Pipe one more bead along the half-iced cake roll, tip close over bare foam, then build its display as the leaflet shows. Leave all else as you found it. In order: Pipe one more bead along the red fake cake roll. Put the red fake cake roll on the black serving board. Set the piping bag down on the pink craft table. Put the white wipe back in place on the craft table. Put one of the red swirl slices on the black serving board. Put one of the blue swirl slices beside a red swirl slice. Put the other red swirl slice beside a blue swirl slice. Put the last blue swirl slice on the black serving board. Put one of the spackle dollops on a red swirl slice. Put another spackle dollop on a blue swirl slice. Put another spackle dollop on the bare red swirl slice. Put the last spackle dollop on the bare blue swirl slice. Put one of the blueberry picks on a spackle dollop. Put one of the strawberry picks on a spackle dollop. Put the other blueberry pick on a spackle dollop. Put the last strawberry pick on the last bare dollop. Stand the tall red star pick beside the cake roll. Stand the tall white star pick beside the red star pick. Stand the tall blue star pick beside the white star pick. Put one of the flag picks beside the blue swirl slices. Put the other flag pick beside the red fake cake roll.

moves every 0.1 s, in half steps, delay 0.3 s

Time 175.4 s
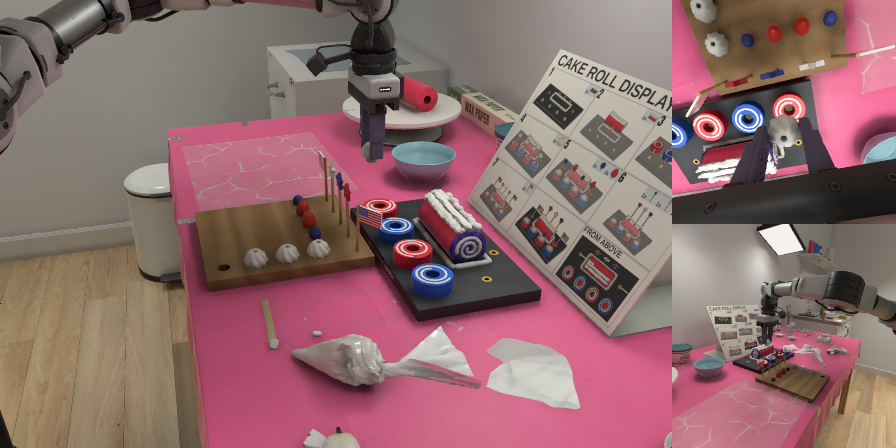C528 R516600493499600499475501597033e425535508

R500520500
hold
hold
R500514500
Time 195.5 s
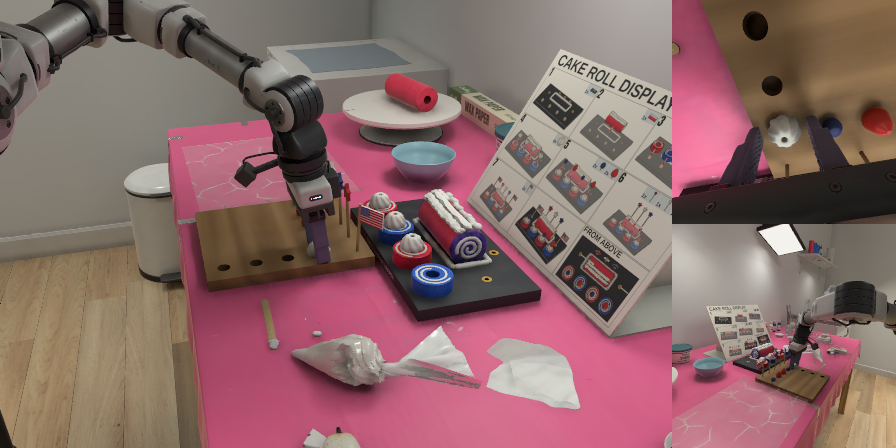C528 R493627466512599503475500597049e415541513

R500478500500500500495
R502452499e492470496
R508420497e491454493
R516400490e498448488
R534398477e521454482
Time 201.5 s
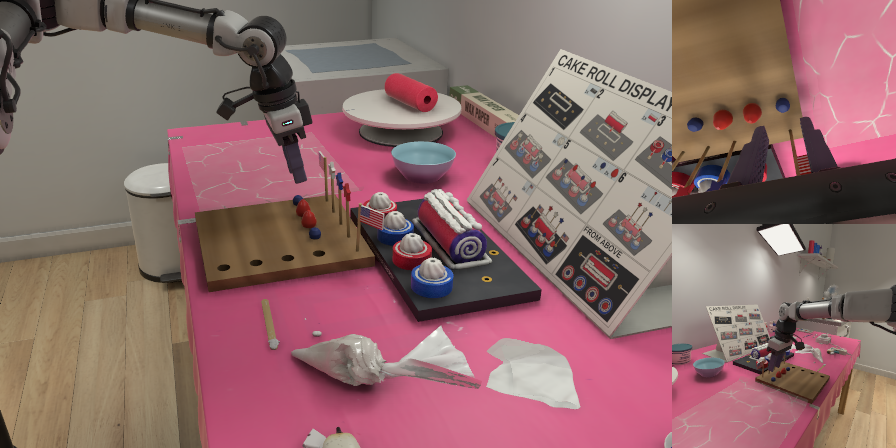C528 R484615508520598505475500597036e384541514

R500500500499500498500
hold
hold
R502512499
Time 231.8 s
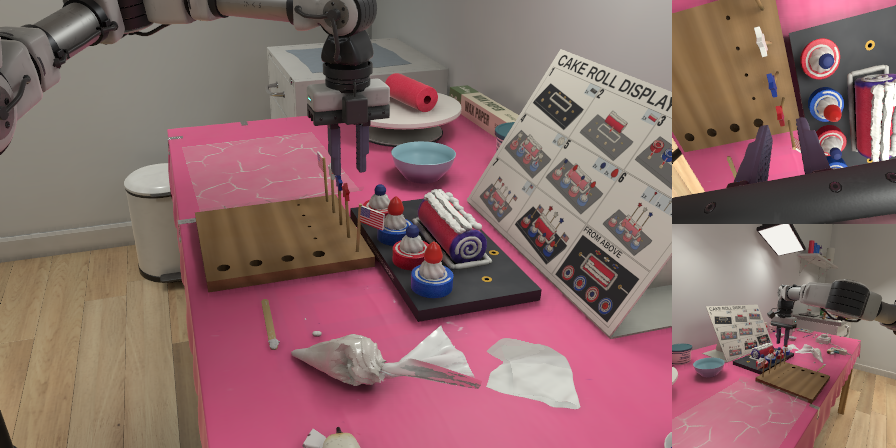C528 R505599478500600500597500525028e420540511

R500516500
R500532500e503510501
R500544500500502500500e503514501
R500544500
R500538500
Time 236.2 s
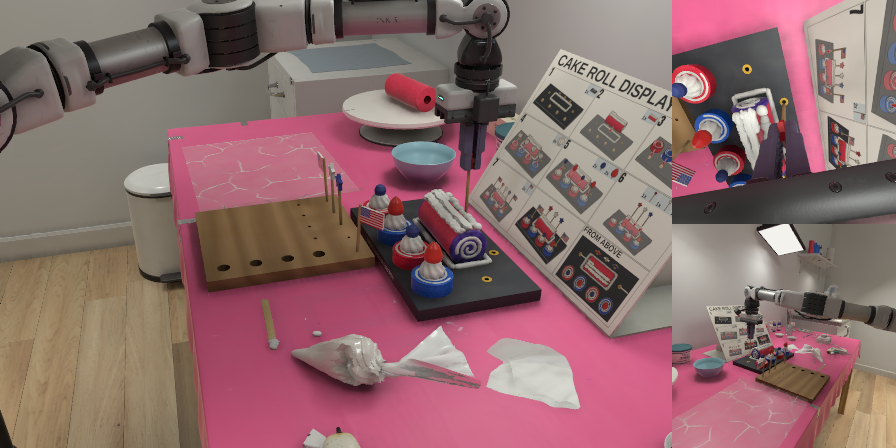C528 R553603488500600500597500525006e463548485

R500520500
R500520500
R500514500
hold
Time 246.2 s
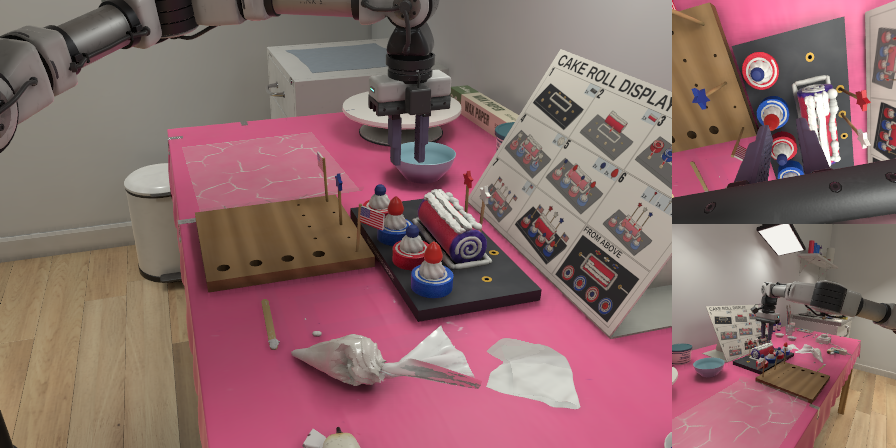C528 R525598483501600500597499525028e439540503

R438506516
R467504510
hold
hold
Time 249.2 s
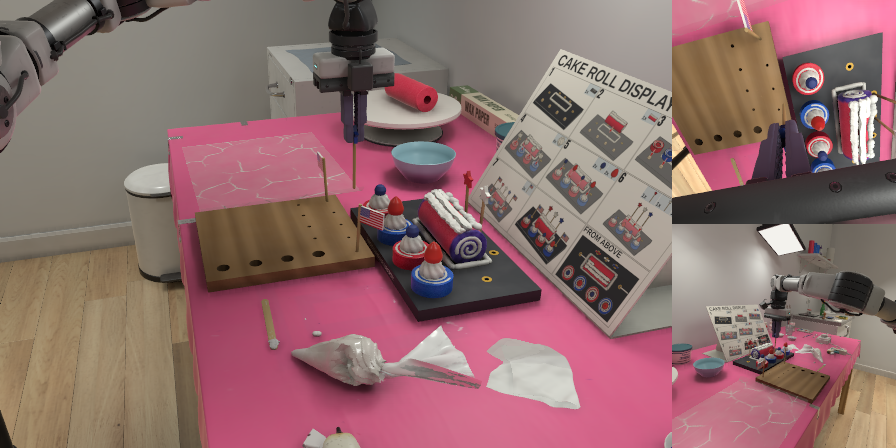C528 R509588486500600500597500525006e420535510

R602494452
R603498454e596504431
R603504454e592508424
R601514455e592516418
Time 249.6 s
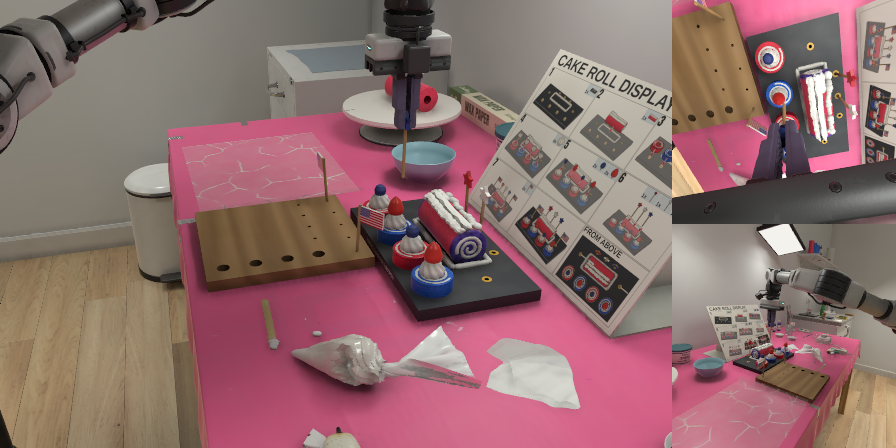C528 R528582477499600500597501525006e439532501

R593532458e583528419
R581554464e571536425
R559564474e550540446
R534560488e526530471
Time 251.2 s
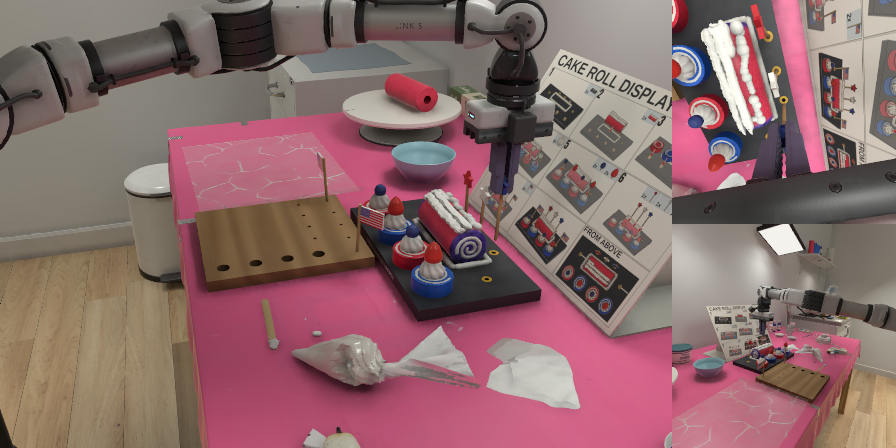C528 R559602463500600500597500525006e470546475

R501518502
R500520500e500504500
R500520500e500502500
R500512500
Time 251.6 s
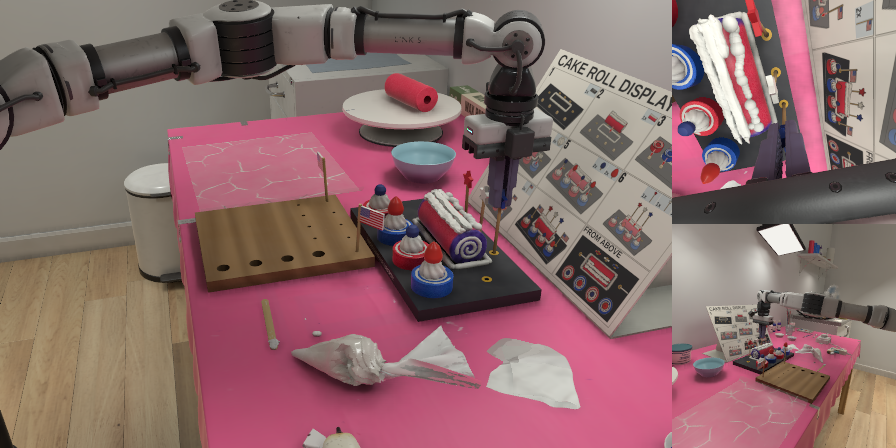C528 R559607463500600500597500525006e470549476

hold
hold
R500500500500500500518
hold
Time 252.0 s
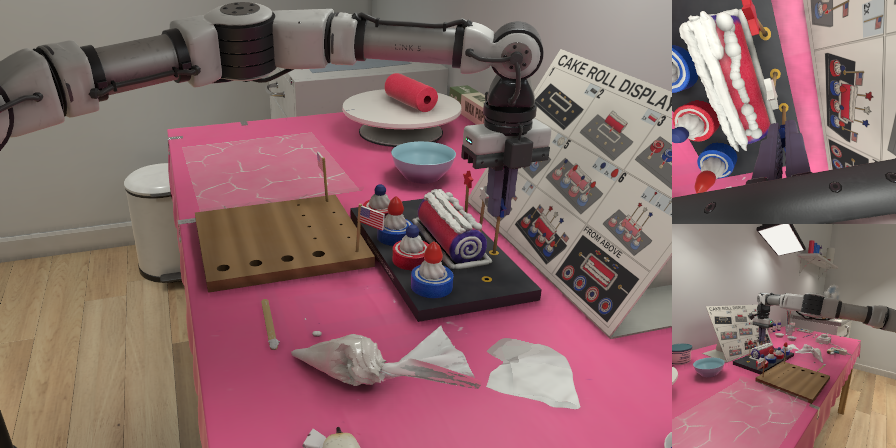C528 R559610463500600500597500525006e470550476

hold
hold
hold
hold
R500496500
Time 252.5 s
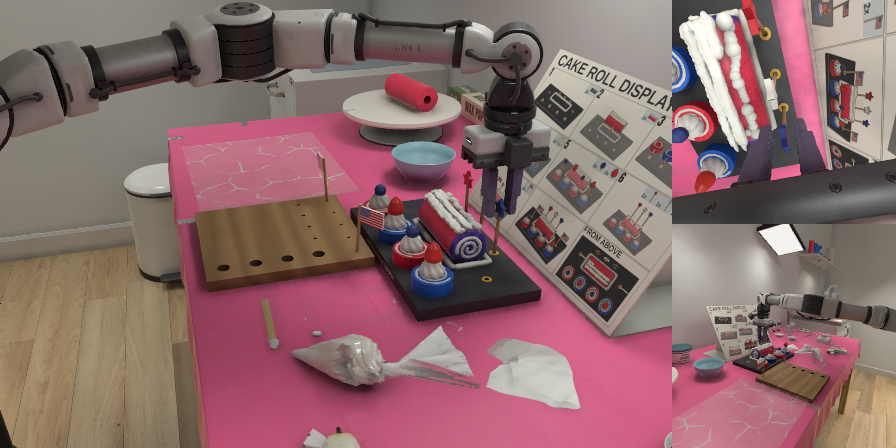C528 R559610463500600500597500525024e470550476

R500478500
R497458499500498500500
R487446500500492500500
R471446502500484500500
R443460506500474500500e454464555
R415478507500466500504e434466575
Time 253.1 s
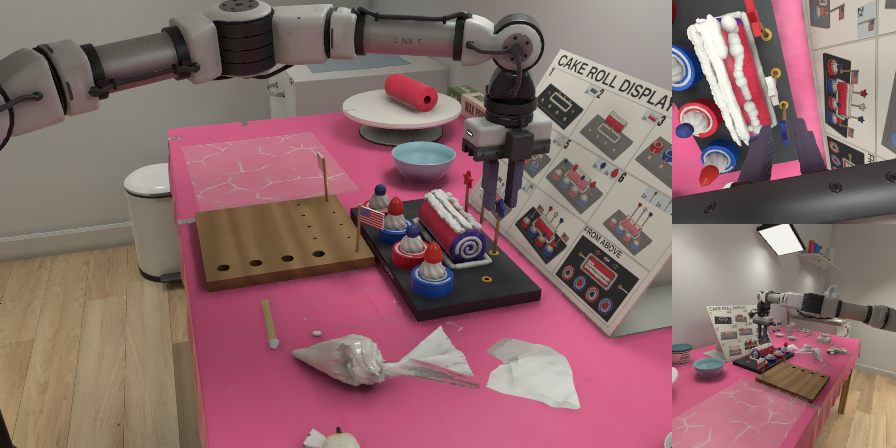C528 R559606463500600500597500525024e469548476

R396496508498462501500e416478586
R390506508498462501500e412486581
R388514509499460503500e413486570
R390514508499460503500e413484559
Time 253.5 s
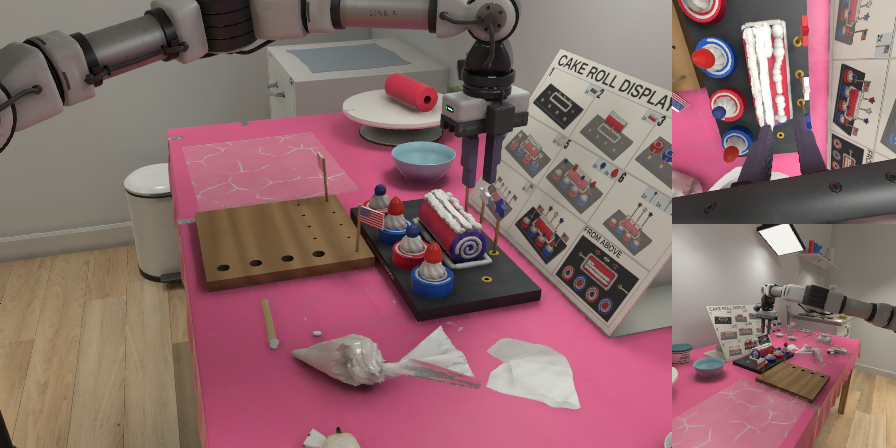C528 R549598464500600500591500541024e460541486

R390514508498460501500e413486553
R394514507498462501500e415488546
R415512505498470501500e431492533
R442510504499478503500e452496521
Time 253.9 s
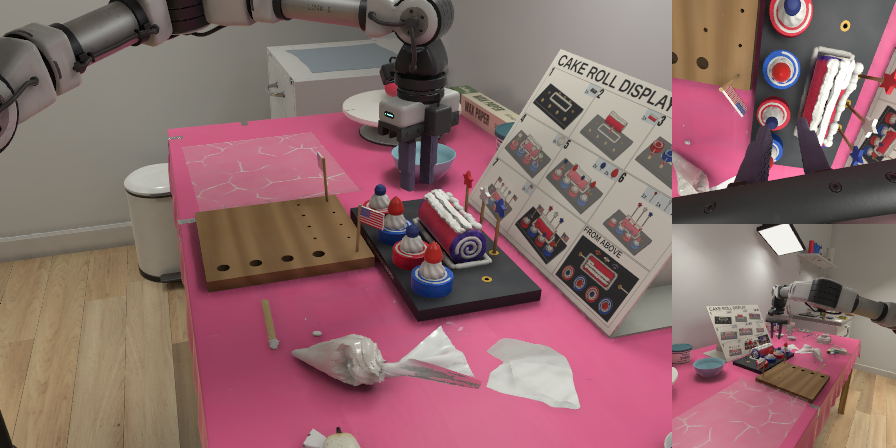C528 R526600466500600500577500564028e443538500

R469506503e477496508
Re492498503
R497500499500500500500
R502500499
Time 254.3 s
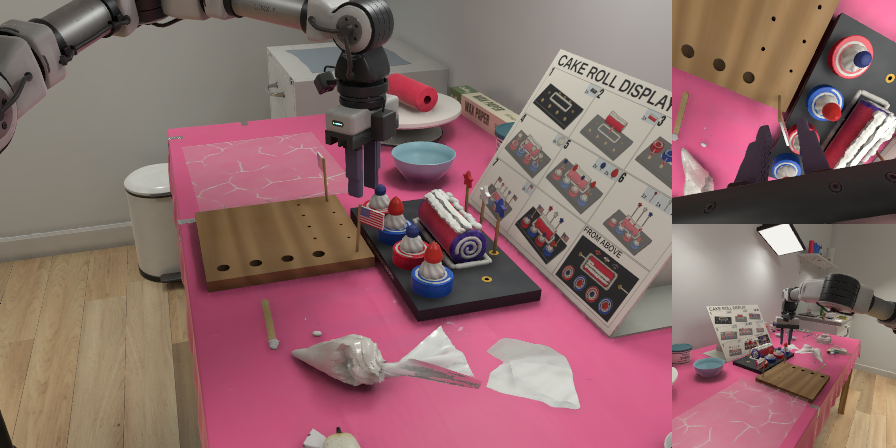C528 R509602467501600500561500579028e428536507

hold
R502510499
R502524499
R502536499
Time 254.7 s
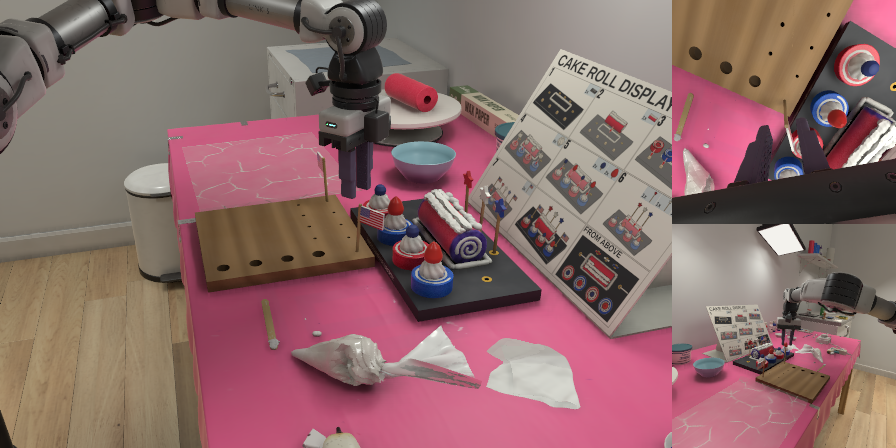C528 R507602467500600500560500580028e427536508

R500540500
R500538500
R500530500
R500518500e502502499
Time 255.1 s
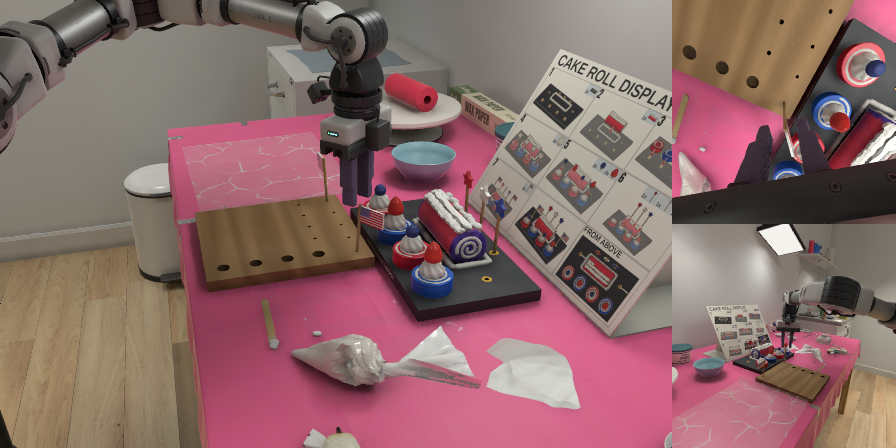C528 R508606467500600500560500580028e428538508

R500508500
hold
hold
R500500500500498500472
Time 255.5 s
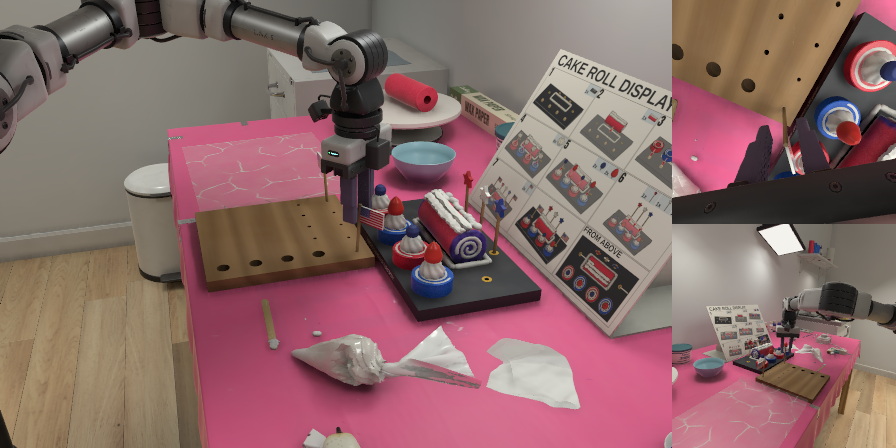C528 R508613467500600500560500580028e428541508

hold
R500500500500500500500
hold
hold
hold
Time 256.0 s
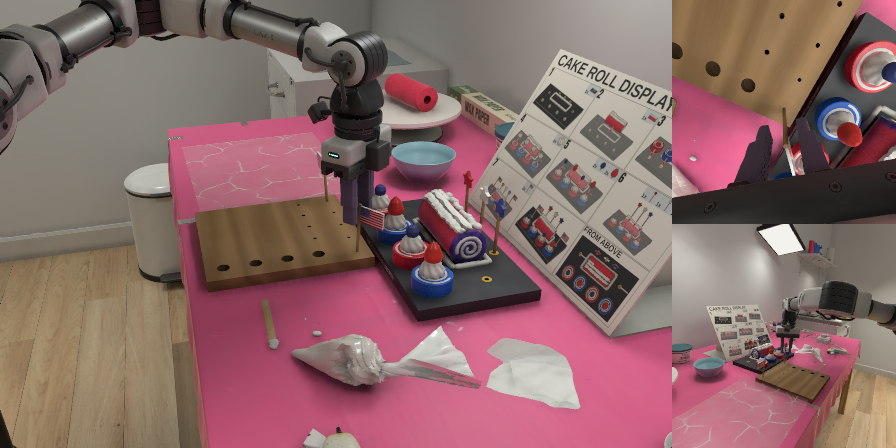C528 R508613467500600500559500581028e428541508

hold
hold
R500488500
R500468500500502500500
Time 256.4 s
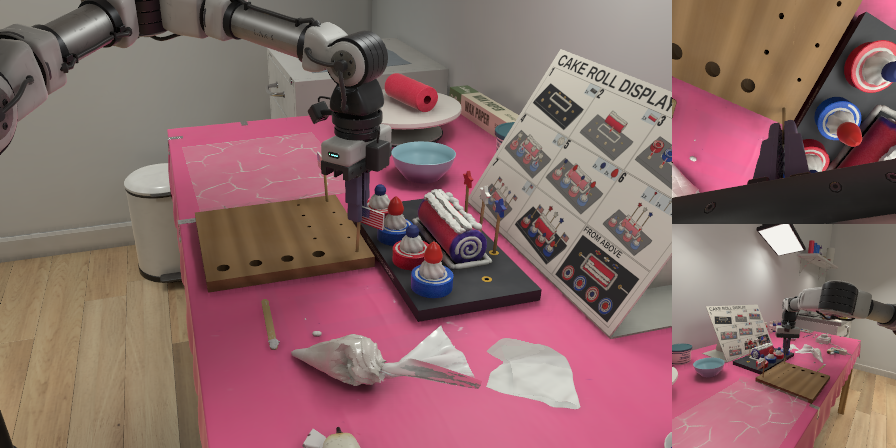C528 R508613467500600500559500580004e428541508

R506440498500510500500
R517414494497522499500e505466490
R538408482497530499500e525466480
R561420469497534499500e552476468
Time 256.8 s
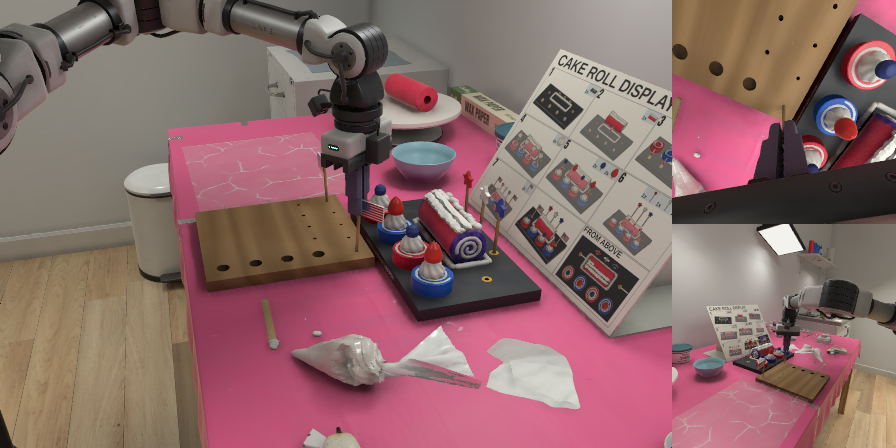C528 R508609467500600500560500580004e428540508

R582446457497536499500e576492458
R596470454497536497500e586504450
R602492452499534496500e590514442
R606506451499534496500e591524435
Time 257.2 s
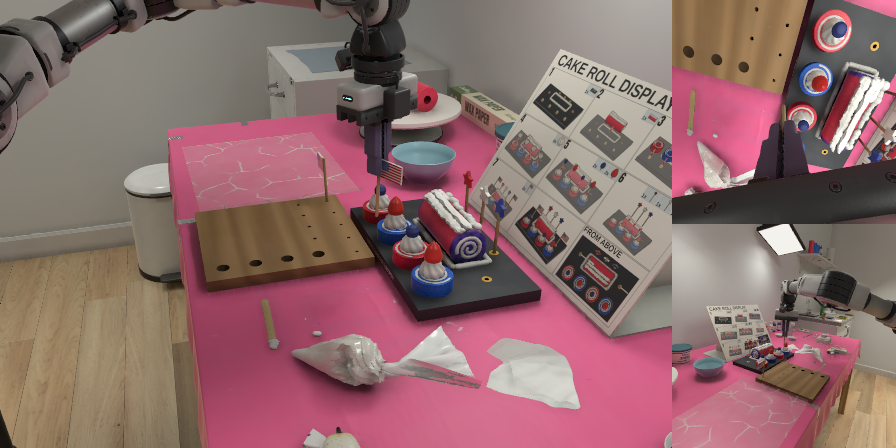C528 R517592462501600498576501565004e433534504

R603518450497534497500e587528430
R599526451497534497500e582530426
R580536462499530496500e564532436
R553542476499524496500e544528456
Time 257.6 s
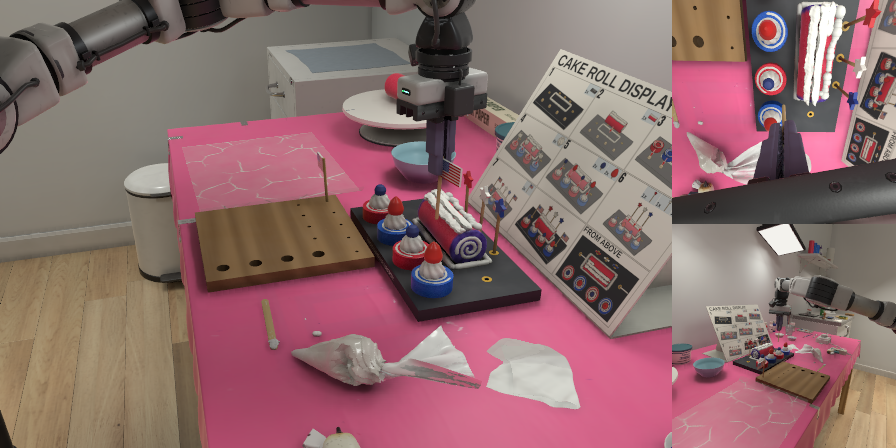C528 R538590453501600495589501545004e452536493

R526536490499514498500
R509518497499506498500
hold
hold
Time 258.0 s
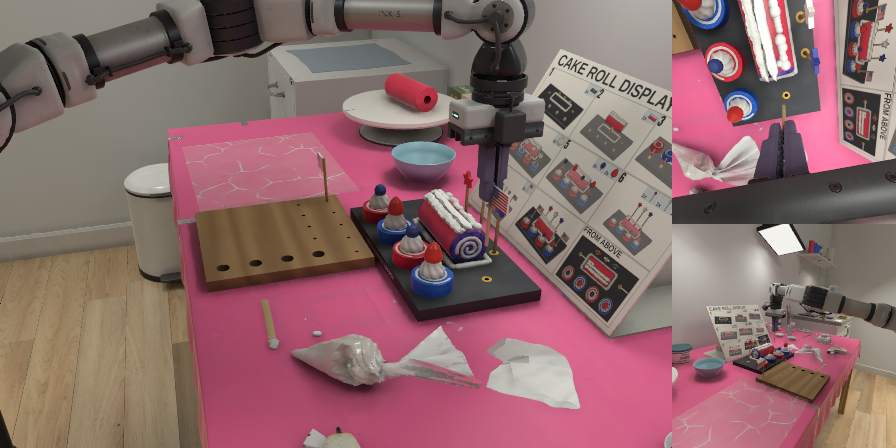C528 R552597446501600493596501526004e465542480

hold
R501516502
R501534502
R499544503
R498540501
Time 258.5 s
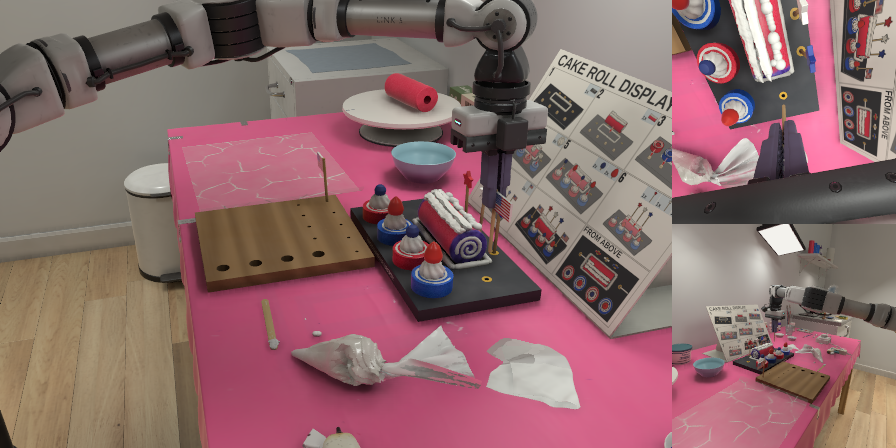C528 R552598446502600493597500525004e466543480

R498530501
R500522500
R502518499
R500520500
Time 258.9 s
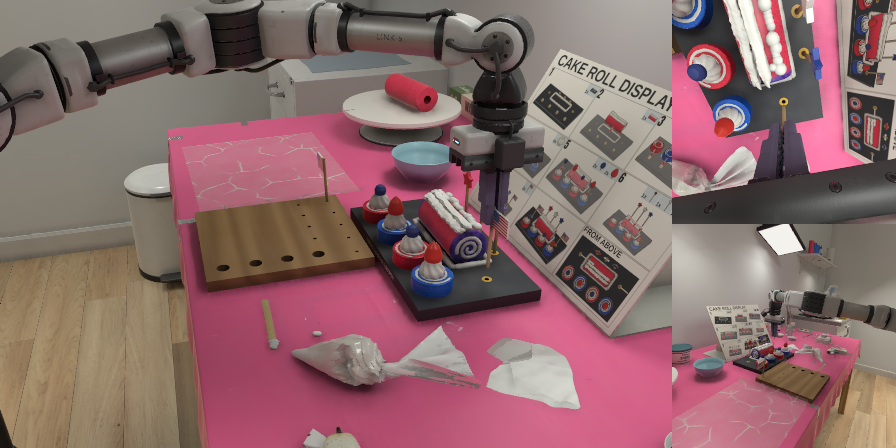C528 R552605446501600493597500525004e466547480

R500520500
R501520502
R501512502502500499500
R500506500
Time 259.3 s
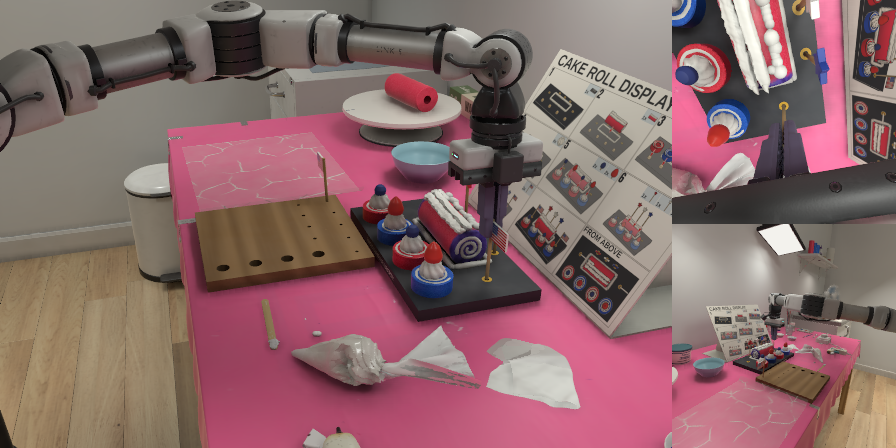C528 R552609446501600493597500525004e466550481

hold
hold
R500500500500500500521
Re498492501
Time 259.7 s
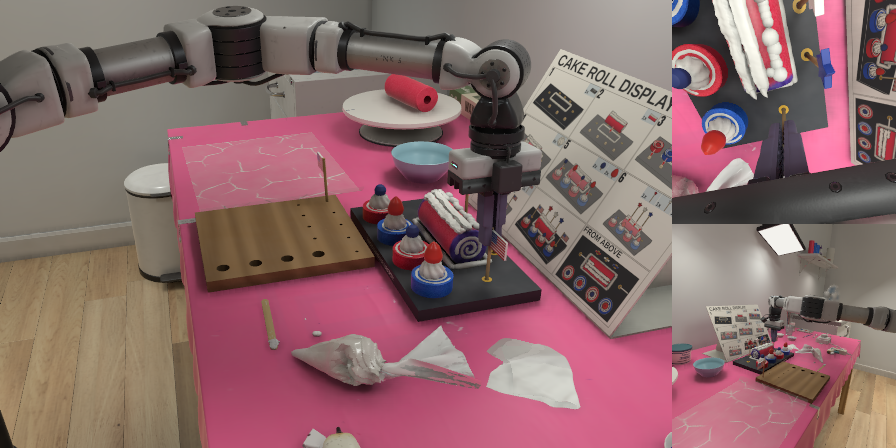C528 R552613446502600493597500525004e466551481

hold
hold
hold
R500500500
R500488500
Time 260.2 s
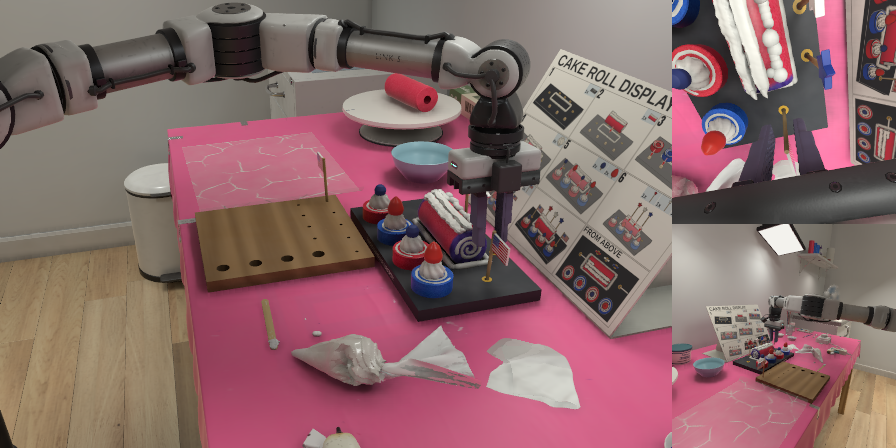C528 R552613446502600493597500525025e466550481

R500470500
R496456506
R488454515
R472460534501500502500
R454472555503500501500e454478549
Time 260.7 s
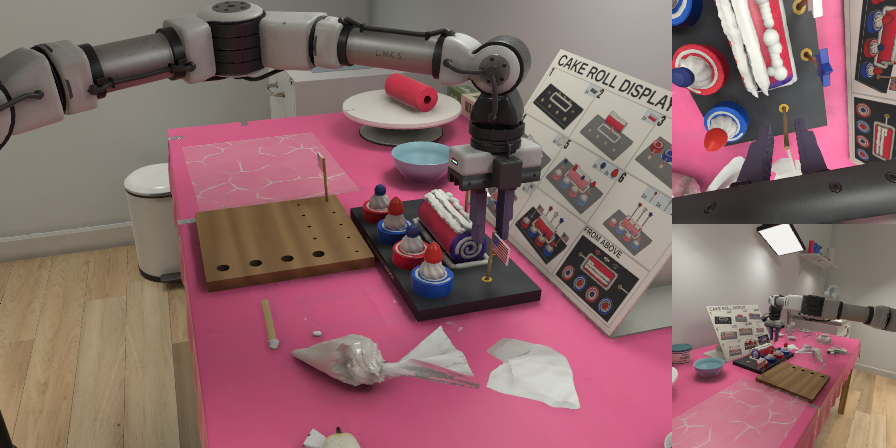C528 R552610446502600493597500525025e466549481

R438482576503500501504e438478563
R430492583503500501500e428484566
R429496585e425490563
R429502585503500501500e424496560
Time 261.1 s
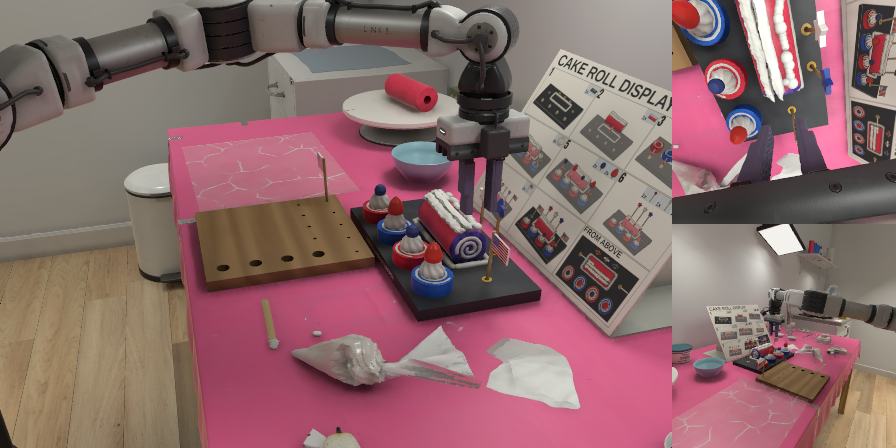C528 R547602452502600494597500525025e461545486

R427502586e424494553
R427502586503500501500e422494548
R427502586e422500543
R429502585503500501500e420496538
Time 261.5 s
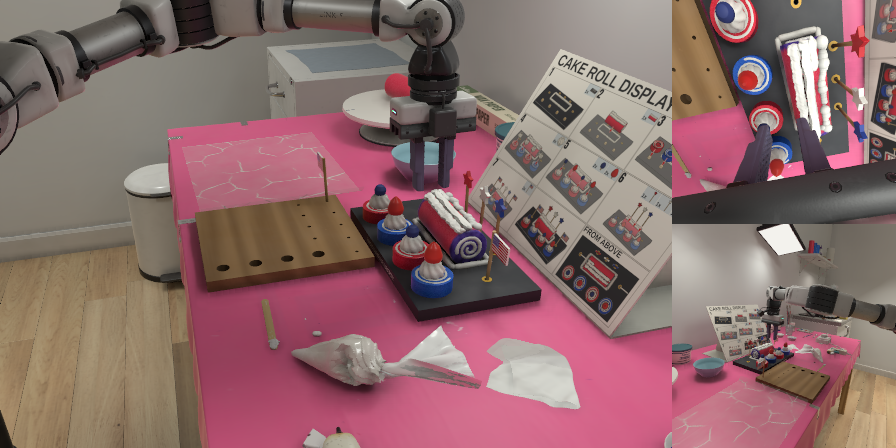C528 R533601469502600496597499525029e445543499

R429502585503500503500
R427502586
R429500585503500501500e422498524
R428502583503500501500e422496520
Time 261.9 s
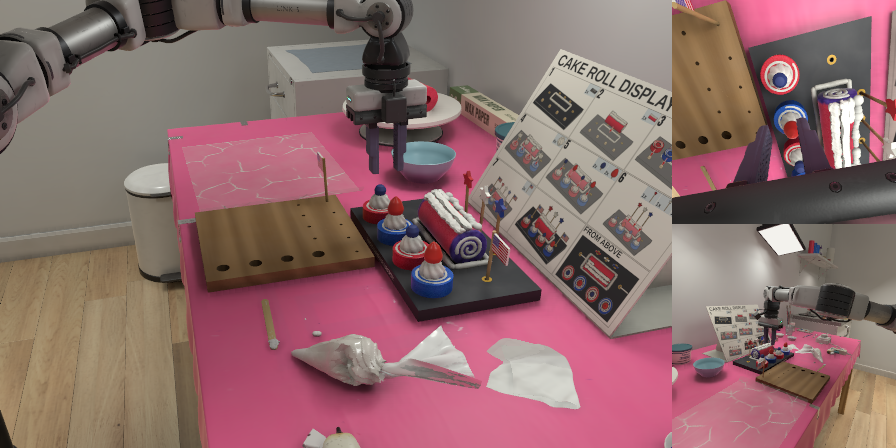C528 R518602486501600497597499525029e429542508

R439502571e439498514
R454502555e452500509
R472502534
hold
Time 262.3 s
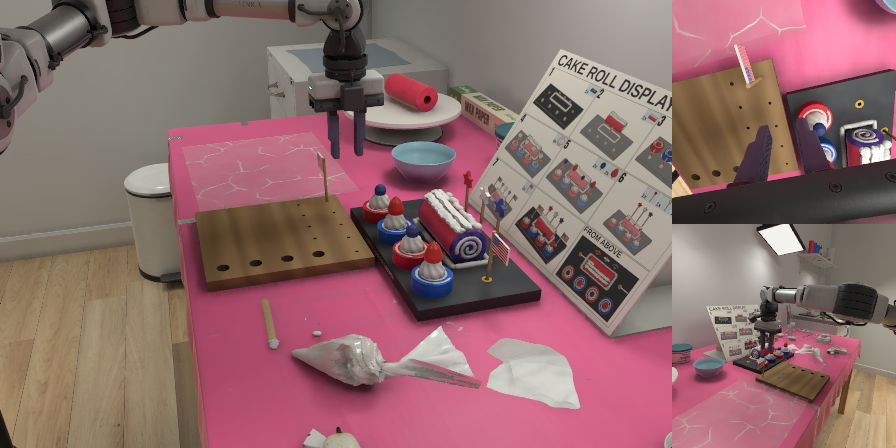C528 R505602501501600499597500525029e413542513

R497500503
hold
hold
R501514497503500501500
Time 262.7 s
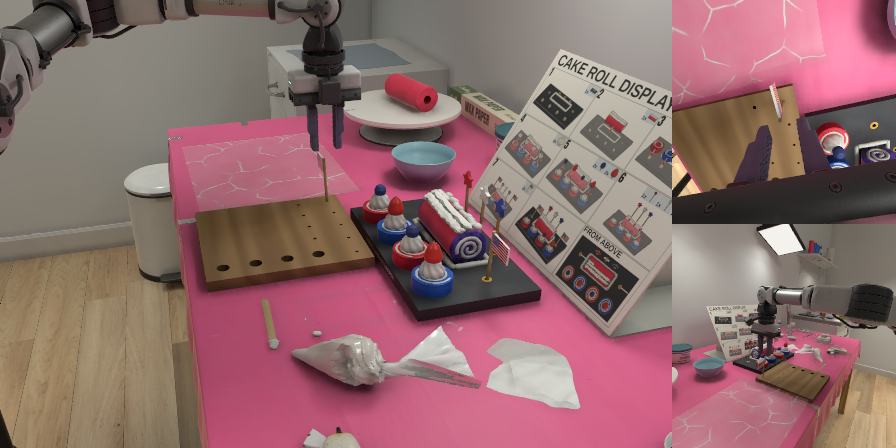C528 R496602511500600499597500525029e405542514

R501530497
R501542497
R500542500
R500534500
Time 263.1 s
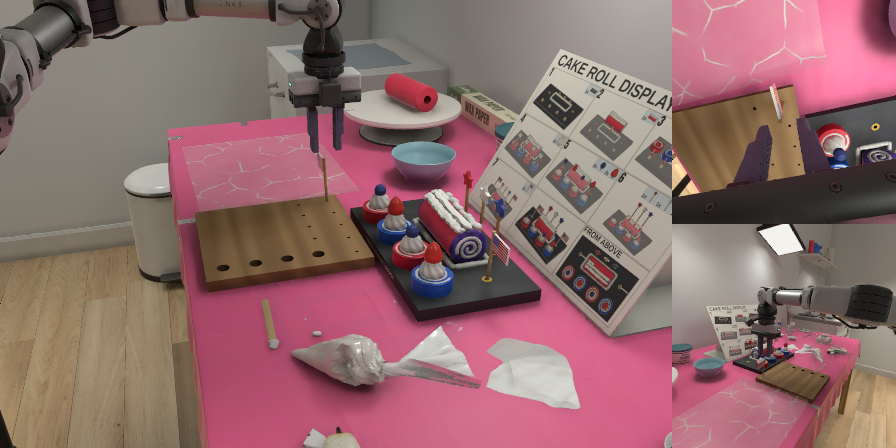C528 R496604511500600500597500525029e406542514

R500524500500502500472
R500514500
hold
hold
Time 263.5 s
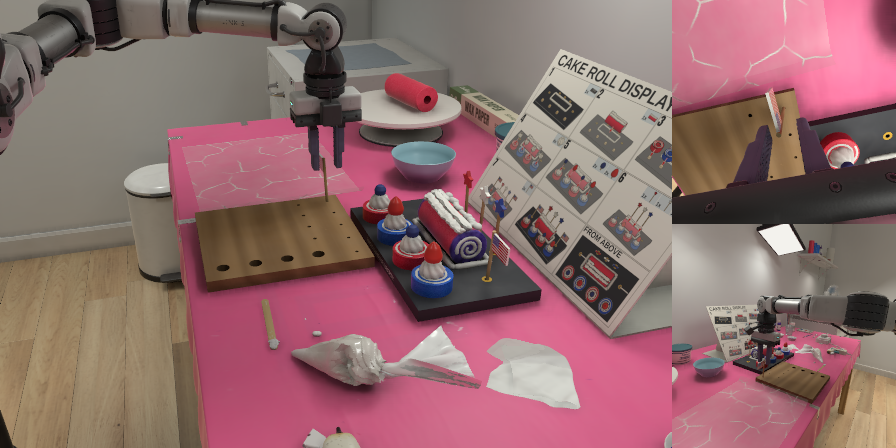C528 R496611511500600500597500525029e406546515

hold
hold
hold
hold
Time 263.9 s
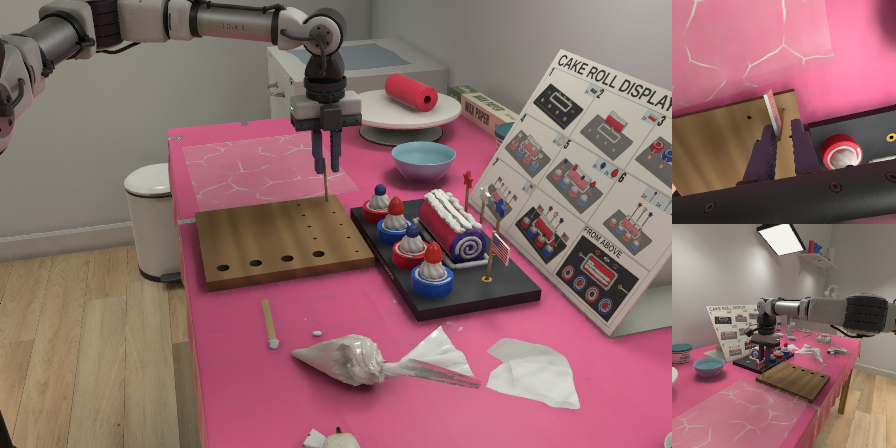C528 R496613511499600500597500524010e406547515

R500496500500498500500
R500480500500494500500e499484498
R504464499500486500500e503476497
R514462497500462500500e515474495
R526472495502436499500e527478492
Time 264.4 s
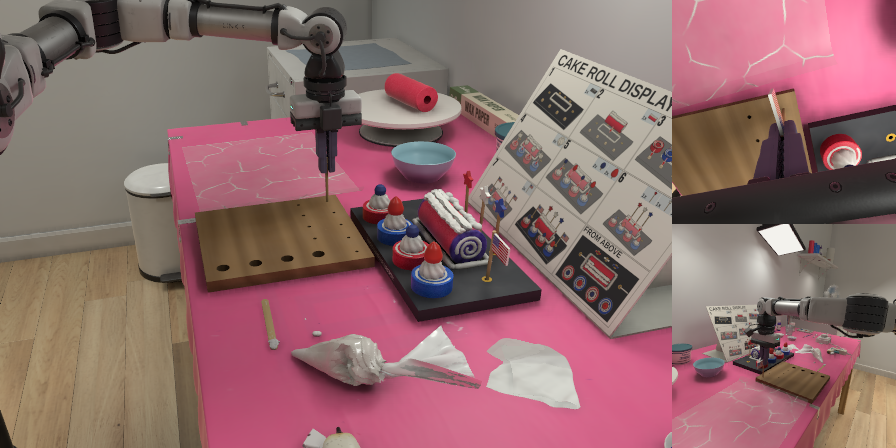C528 R496612511499600500597500525004e406547515

R535482491503420501500e539484490
R539488490501416502500e543488489
R539490490500416500500e540484488
R538490493502416499500e542486487
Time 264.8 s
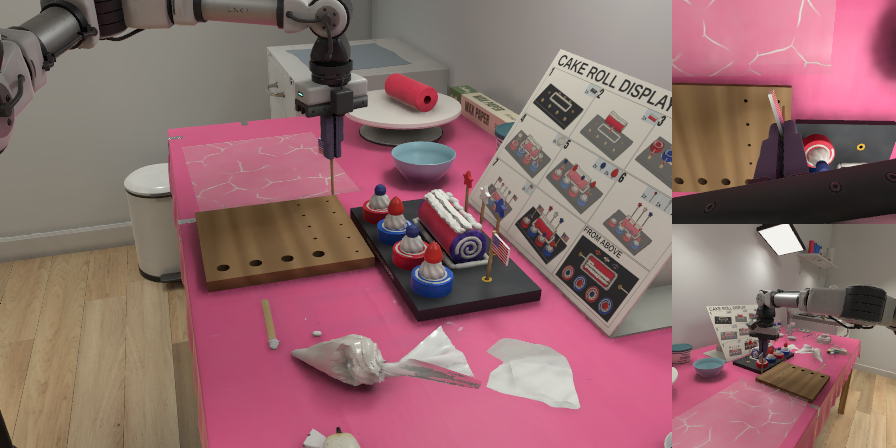C528 R499606511499600501588500548004e409543514

R537490491501414502500e539488486
R539492490501414502500e543492484
R539494490501416502500e541490483
R540494492501416502500e543494482
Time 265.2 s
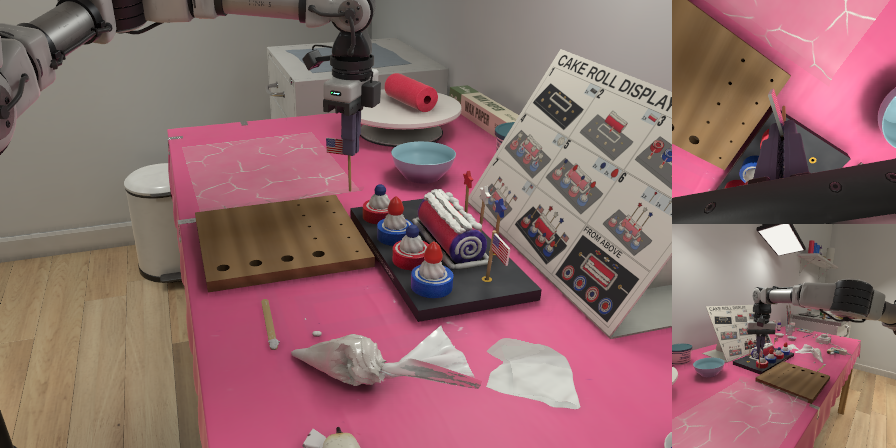C528 R508603509498600501539500592004e417540512

R540492492500416500500e541494483
R539494490498414501500e538496482
R539494490498414501500e540496481
R539494490498416501500e537494480
